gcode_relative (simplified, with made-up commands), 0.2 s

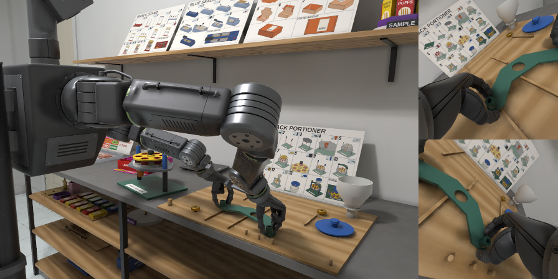R 469 -392 29, -3 -7 -100, 97 -24 -1, 34, tips 13 16 104, 20 63 105, 5 63 105, -8 34 56, -18 33 50. L 518 -188 42, -5 -14 -99, -97 24 1, 34, tips 13 -16 104, 20 -62 105, 6 -63 105, -8 -34 56, -18 -33 50. Base. Camera -277 -782 420, 76 63 -16, 64 -77 1

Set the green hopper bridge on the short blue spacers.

T1 G91 G1 X0.0 Y0.0 Z0.0 A0.0 B0.0 C0.0 S31.7
T1 M100 (thumb) 0.5 2.6 -0.1
T1 M100 (index) 0.1 -1.8 0.6
T1 M100 (middle) 0.0 -2.6 0.0
T2 G91 G1 X0.0 Y0.0 Z0.0 A0.0 B0.0 C0.0 S31.2
T2 M100 (thumb) 0.0 -2.5 0.0
T2 M100 (index) 0.0 2.1 0.0
T2 M100 (middle) 0.0 2.5 0.0
